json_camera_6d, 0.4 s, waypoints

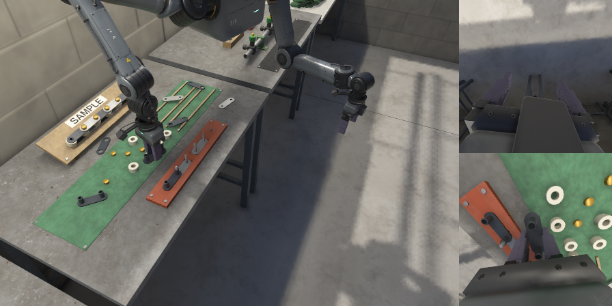R -257 2 1124, 0 71 70, -74 -47 48, 30. L 506 -122 1408, -2 71 71, -65 53 -54, 94. Base. Camera 1726, 2 -71 -71
{"right": {"position": [-0.257, 0.002, 1.124], "rotation": [-0.673, 0.521, -0.526, -0.740, -0.474, 0.477], "gripper": 0.030}, "left": {"position": [0.506, -0.122, 1.408], "rotation": [0.760, 0.470, -0.449, -0.650, 0.531, -0.544], "gripper": 0.094}, "base": [0.000, 0.000, 0.000]}

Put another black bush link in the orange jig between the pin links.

{"right": {"position": [-0.139, -0.031, 1.154], "rotation": [-0.428, 0.633, -0.645, -0.904, -0.315, 0.290], "gripper": 0.000}, "left": {"position": [0.506, -0.122, 1.408], "rotation": [0.760, 0.470, -0.449, -0.650, 0.530, -0.545], "gripper": 0.094}, "base": [0.000, 0.000, 0.000]}
